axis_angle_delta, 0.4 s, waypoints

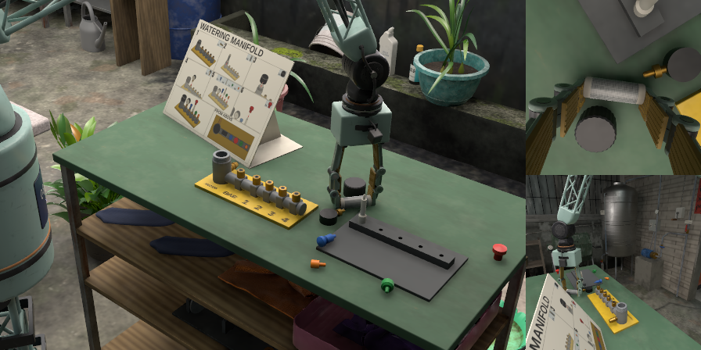R 855 -50 25, 0 0 -100, -100 9 0, 75. Base. Camera 217 -1399 976, 25 82 -52, 96 -29 1

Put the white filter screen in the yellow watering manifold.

position: 2.2 -0.5 0.7; gripper: 6.6
base: 0.0 0.0 0.0
